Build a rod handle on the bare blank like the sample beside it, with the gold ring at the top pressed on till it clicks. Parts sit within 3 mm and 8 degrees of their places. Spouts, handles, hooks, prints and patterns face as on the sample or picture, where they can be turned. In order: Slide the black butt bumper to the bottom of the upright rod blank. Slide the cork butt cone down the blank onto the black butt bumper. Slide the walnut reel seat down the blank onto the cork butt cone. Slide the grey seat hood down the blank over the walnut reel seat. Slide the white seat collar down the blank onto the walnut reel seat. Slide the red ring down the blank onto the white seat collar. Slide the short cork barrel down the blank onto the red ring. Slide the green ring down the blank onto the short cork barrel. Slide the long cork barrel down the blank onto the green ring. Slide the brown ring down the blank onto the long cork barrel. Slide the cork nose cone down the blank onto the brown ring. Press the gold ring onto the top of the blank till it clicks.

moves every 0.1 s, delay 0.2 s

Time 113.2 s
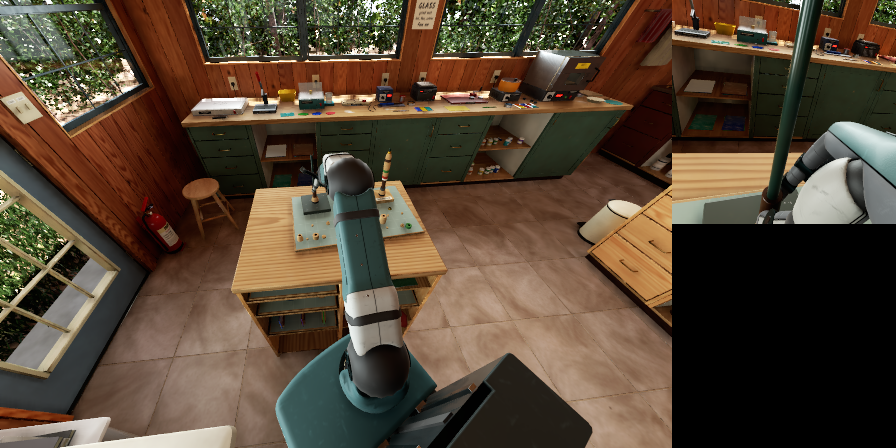C545 R475652460453586521540499592005t516532624i516558626m507545563e505564346

R500502500t500514496
hold
Rt500511497i502489496
R500501500t500504499i501496499
Rt500499500i500501500
Rt500497500i499503500
Rt500495500i499505500
Rt500492500i499511499m500499505
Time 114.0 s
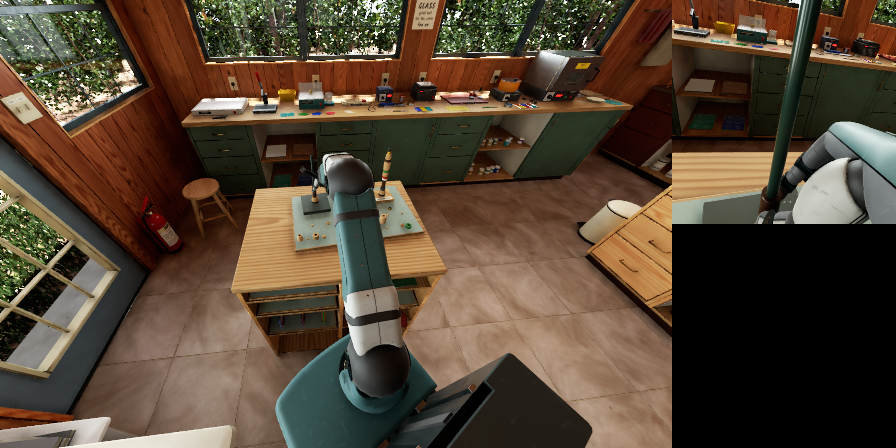C545 R475652460453586521540500592006t516531624i516559626m507545563e505565346

Rt500495500i500508500m500499504
R500499500t499499500m500499507
hold
R501499500m499500506
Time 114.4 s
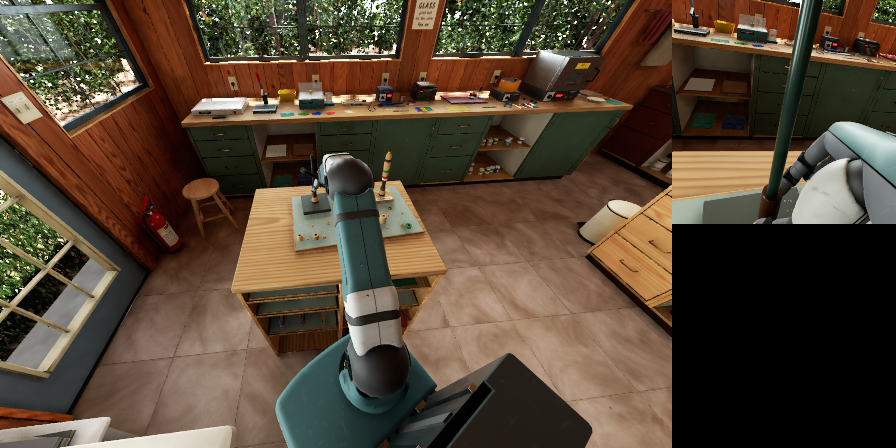C545 R475652460453586520540500592017t516524624i515568625m507544566e505565346

R506499497500501500500m499499503
R513498493500502500500t500496500i500504500m500500502
R523498486500503500500m500500502
R533498479500505500500
